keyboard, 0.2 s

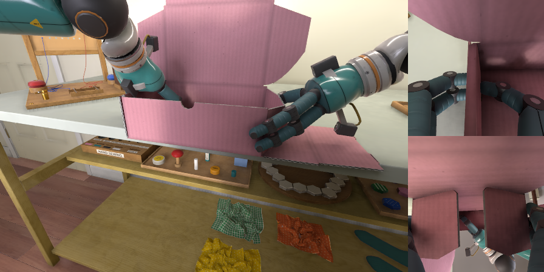R 97 120 321, -85 50 19, -22 0 -97, 126, tips 0 -94 133, 12 78 144, -12 81 143. L -103 131 435, 12 74 66, 94 12 -31, 5, tips 0 12 129, 12 -10 131, -12 -8 130. Base. Head 17 25. Camera 935, 0 43 90, 100 0 0

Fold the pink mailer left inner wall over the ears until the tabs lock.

L> j2 x5
